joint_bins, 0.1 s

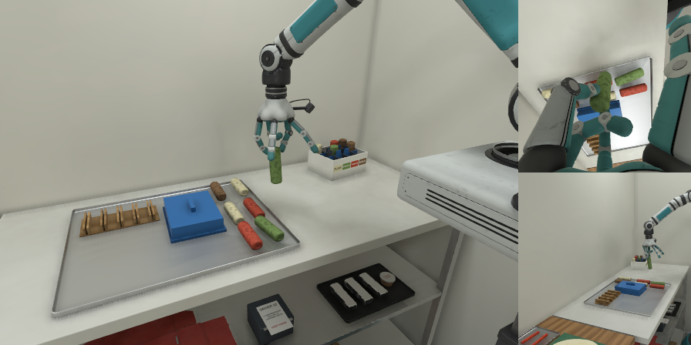R joints -29 33 95 2 54 -83, 549 279 1080, -4 0 -100, -36 93 2, 95, tips 0 -25 146, 111 -36 130, 69 95 129, -14 20 146, 20 6 93. Torso joints 809. Base. Camera -224 679 1375, 84 -38 -39, -41 -91 0

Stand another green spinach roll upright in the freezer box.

137 129 126 126 126 120 130 128 128 128 128 128 128 128 128 128 128 128 128 128 128 128 128 128 128 128
